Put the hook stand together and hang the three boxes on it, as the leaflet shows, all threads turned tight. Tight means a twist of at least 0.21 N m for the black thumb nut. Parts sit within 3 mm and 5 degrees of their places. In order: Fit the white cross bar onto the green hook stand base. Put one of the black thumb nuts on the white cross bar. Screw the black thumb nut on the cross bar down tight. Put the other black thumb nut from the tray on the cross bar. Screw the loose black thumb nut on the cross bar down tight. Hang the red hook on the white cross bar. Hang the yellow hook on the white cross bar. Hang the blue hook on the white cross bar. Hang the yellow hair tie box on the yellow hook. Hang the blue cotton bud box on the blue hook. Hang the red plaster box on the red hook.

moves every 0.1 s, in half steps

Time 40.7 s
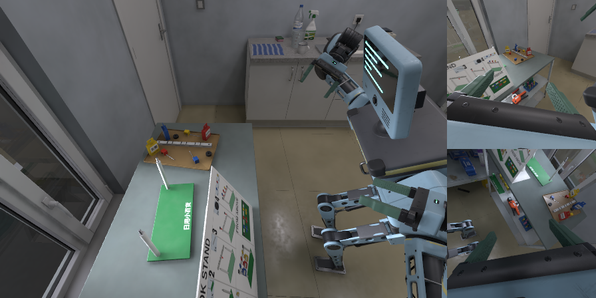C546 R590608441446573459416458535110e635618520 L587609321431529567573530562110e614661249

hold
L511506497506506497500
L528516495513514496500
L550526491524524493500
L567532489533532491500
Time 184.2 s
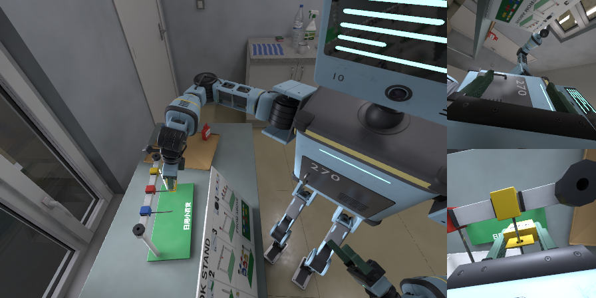C546 R445659364480598497493501600053e479600439 L579659306437473573488411456110e686670292

R497506500
R500504500500500500507
hold
hold
hold
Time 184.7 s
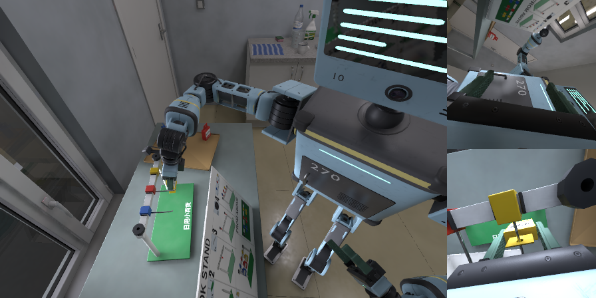C546 R445660364480598497493501600060e479600439 L579659306437473573488411456110e686670292

hold
hold
R506476500
R510448502
R513428505
R512418513
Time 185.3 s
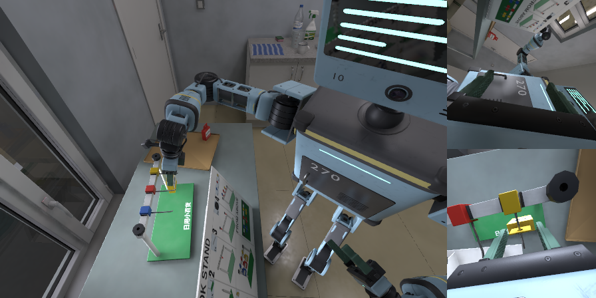C546 R447650364480598497493501600060e479599440 L579659306437473573488411456110e686670292

R503414538
R490418568
R472448596
R459482611501500499503e545528553
R453508613501496499500e544534549 Le501504499
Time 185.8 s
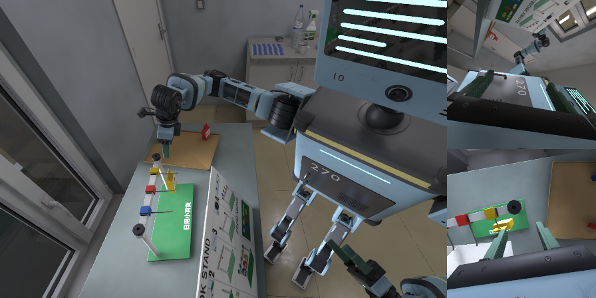C546 R443633381480598497493502600060e488602451 L579659306437473573488411456110e686671292

R452520615502492496504e546532542
R453526613502490496500e540522536
R455534612502486496500e537520531
R458536612503480494500e529518522
R458536612503476494503e519510515
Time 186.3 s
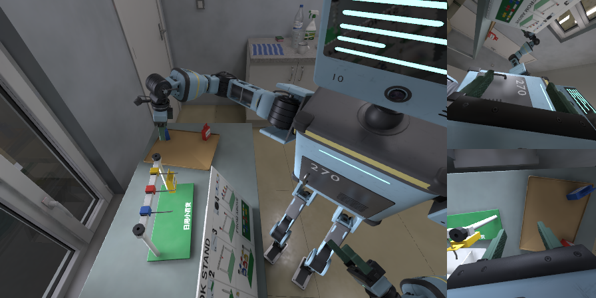C546 R431640412484599496483502599065e498609460 L579659306437473573488411456110e686670292

R458538612504474493500e510504507
R459538611504474493500e500500500
R461538612503478494500e494496497
R462536608502482496500e489494491
R466534601503486497500
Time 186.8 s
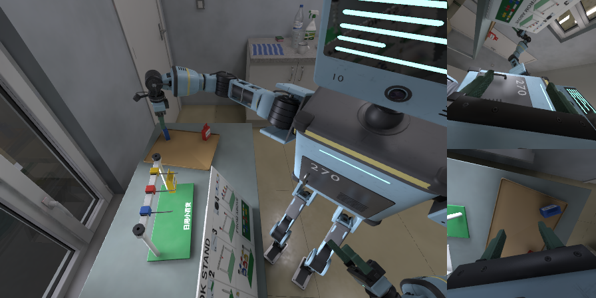C546 R419651446493600495461501592068e498609460 L579659306437473573488411456110e686670292

R468530591503488497500
R474526580
R479522562501496501500
R485528539
R492532518
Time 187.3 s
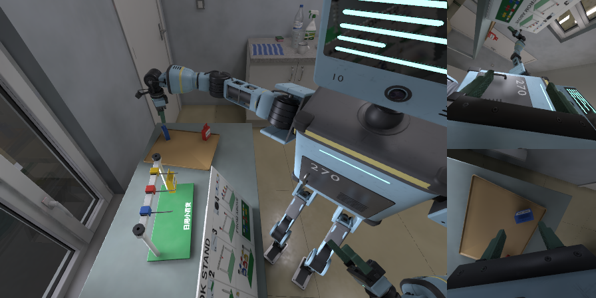C546 R413658465494600496455501589068e492605455 L579659306437473573488411456110e686670292

R496526504
R497516500
R499508499
hold
R500500500
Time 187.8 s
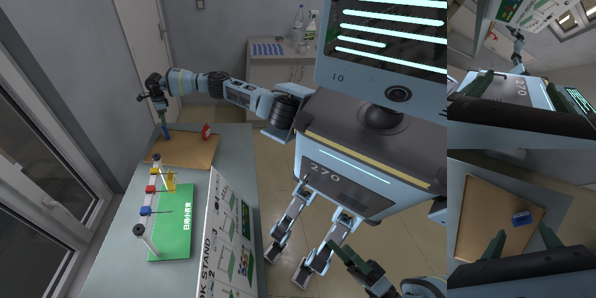C546 R412663467493600496455500589068e491606455 L579659306437473573488411456110e686670292

hold
R500504500
R500520500501496499500
R500538500501494499500
R500552500
R500558500500496500497
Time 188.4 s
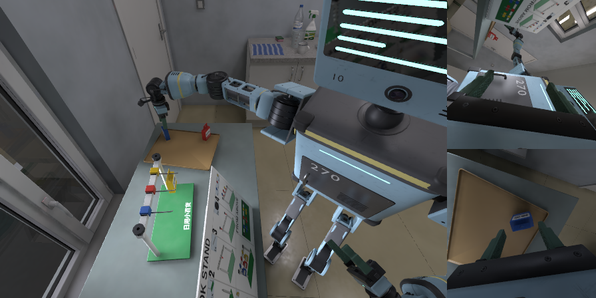C546 R412671467494600497453500588068e490606454 L579659306437473573488411456110e686670292

R497556500
R496548498
R499538499
R500530500
R500520500
